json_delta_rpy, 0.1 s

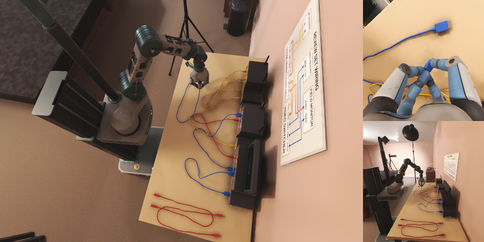R 451 311 55, 1 -8 -100, 99 14 0, 0, tips 0 -10 157, 36 0 158, 0 10 157, 8 0 142. Base. Camera 506 -336 1064, -13 36 -92, 99 11 -10

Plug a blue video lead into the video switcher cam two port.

{}
